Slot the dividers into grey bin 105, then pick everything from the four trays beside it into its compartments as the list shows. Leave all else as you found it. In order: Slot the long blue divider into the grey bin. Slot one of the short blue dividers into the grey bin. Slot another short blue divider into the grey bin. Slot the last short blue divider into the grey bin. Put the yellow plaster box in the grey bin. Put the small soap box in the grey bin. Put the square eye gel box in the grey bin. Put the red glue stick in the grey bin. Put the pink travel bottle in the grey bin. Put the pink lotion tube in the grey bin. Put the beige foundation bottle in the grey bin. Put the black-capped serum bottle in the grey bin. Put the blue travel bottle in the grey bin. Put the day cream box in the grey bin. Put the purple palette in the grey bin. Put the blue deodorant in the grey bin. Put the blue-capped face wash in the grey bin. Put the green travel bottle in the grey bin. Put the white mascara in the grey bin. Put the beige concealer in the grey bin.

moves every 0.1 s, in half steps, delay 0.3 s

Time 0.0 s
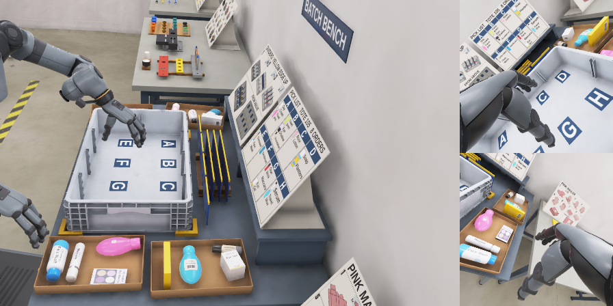C532 R395684443501600499599499487096t517487622i529606624m506607625r482607621e299586454 L430696569500600501401500513096t517513622i529394623m506393625r482393621e375672654

hold
B497500505
B489500517
B477499534
R495496505 L495496505 B467498551
R494494507 B460498562
B455497567
L498500500 B453497568
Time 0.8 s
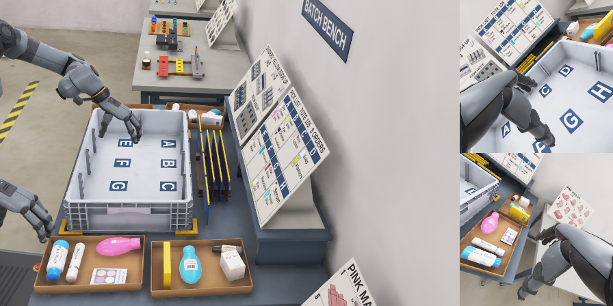C532 R397685452500600499600500495096t517487622i529606624m506607625r482607621e300586455 L421696581499600501400499504096t517513622i529394623m506393625r482393621e358672661

B455497566
B460498558
B468498547
B478499532
R504502499 B489500515
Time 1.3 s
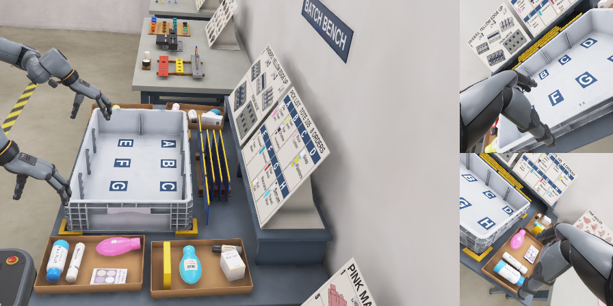C532 R397684481501600499598499520096t517487622i529606623m506607625r482607621e304586459 L389696612500600500402500479096t517513622i529394623m506393625r482393621e308672674

R505504495 L507502497 B502500502
L507502497 B517500498
B532500500
B544500502
B553500502
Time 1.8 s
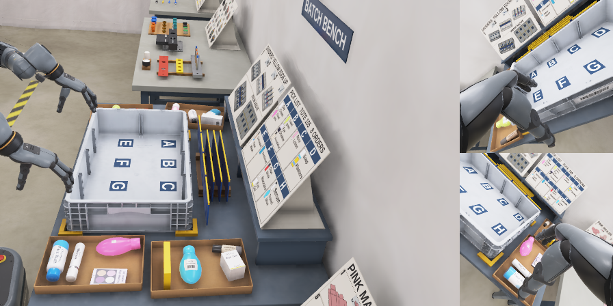C532 R396684487501600499597499526096t517487622i529606624m506607625r482607621e304586460 L381695617500600500404500474096t517513622i529394623m506393625r482393621e296672675

B559500502
B560500502
B556500501
B549500500
B538500500
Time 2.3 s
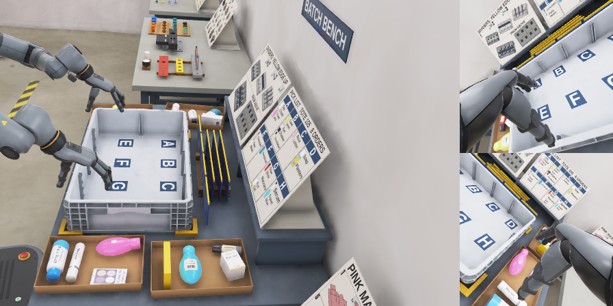C532 R423685494501600499597499526096t517487622i529606623m506607625r482607621e327586466 L407696624500600500404500474096t517513622i529394623m506393625r482393621e320672681

B524500500
R492496498 B511500498
B512500487
B525499469
R502502498 L505502497 B538498452
